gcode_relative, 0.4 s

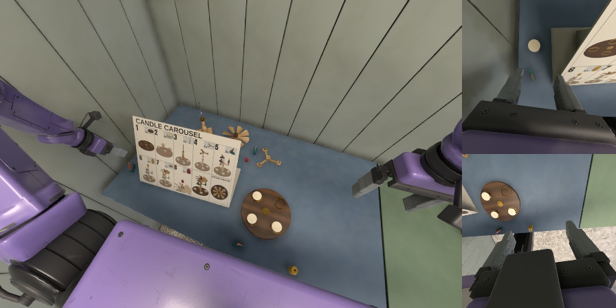R 337 -258 354, 0 0 -100, 0 -100 0, 94. L 360 569 158, 37 -9 -92, -21 -98 1, 56. Base. Head 17 56. Camera 118 20 709, 54 16 -83, 29 -96 0

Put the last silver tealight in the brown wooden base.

T2 G91 G1 X49.1 Y0.9 Z-41.0 A-0.4 B-2.5 C1.5 S55.8
